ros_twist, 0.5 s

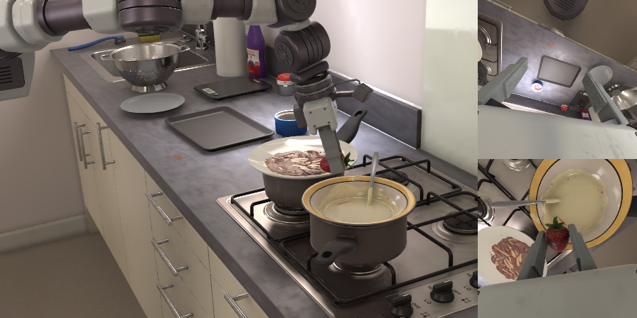R 565 -565 166, 22 -13 -97, -51 -86 0, 38. L 397 62 421, 0 0 -100, -14 99 0, 104. Camera -22 -1544 657, 35 86 -38, 91 -40 -6

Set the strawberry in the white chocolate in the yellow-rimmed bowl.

right_twist: {linear: {x: -0.027, y: -0.078, z: -0.106}, angular: {x: 0.00, y: 0.00, z: 0.00}}
right_gripper: {position: 0.036}
left_twist: {linear: {x: 0.000, y: 0.000, z: 0.000}, angular: {x: 0.00, y: 0.00, z: 0.00}}
left_gripper: {position: 0.104}
